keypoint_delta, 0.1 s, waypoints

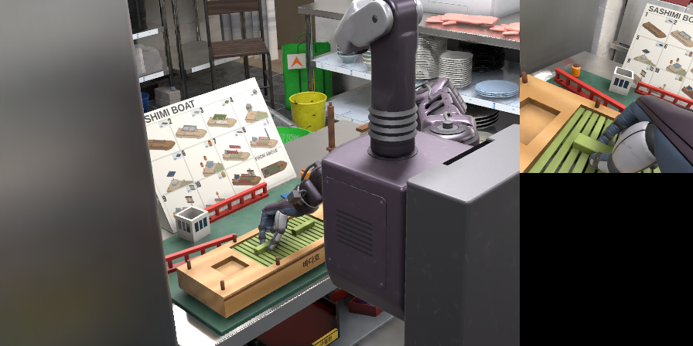R -40 773 1320, -35 90 -27, -66 -3 75, 4, tips 13 27 105, 14 49 106, 6 37 55, -9 35 49, -18 34 45. Base. Camera 1673, -3 42 91, 100 7 0

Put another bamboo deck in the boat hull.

R500501501498500503504500496t500499500i500499500m500500500r500499501l500500500 B500500500
